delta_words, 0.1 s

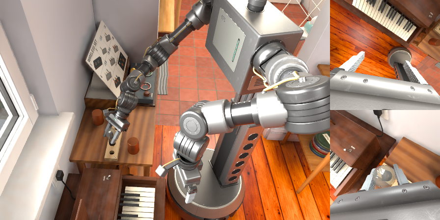R -201 1052 796, -41 81 -42, -72 0 69, 47. L 105 773 422, 0 100 0, -28 0 96, 110. Base. Camera 1941, 5 73 69, 100 -6 0

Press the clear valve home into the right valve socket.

R right 12 up 19 away 48 cw 2 close 10 L away 1 tipaway 0 B500500500
